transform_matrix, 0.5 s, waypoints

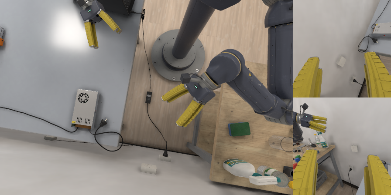R 528 -208 360, 47 88 -2, 83 -45 -34, 98. L 618 183 431, 87 -18 -47, -42 -78 -47, 90. Camera 688 122 1122, -8 -7 -99, -59 81 0
right matrix: 0.304 0.827 0.473 0.528 -0.143 -0.451 0.881 -0.208 0.942 -0.336 -0.019 0.360; gripper: 0.098
left matrix: 0.281 -0.415 0.865 0.618 -0.598 -0.781 -0.180 0.183 0.751 -0.466 -0.468 0.431; gripper: 0.090

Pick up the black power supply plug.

right matrix: 0.412 0.526 0.744 0.625 -0.288 -0.699 0.654 -0.179 0.864 -0.484 -0.137 0.298; gripper: 0.084
left matrix: 0.109 -0.229 0.967 0.676 -0.659 -0.745 -0.102 0.147 0.744 -0.627 -0.232 0.318; gripper: 0.060
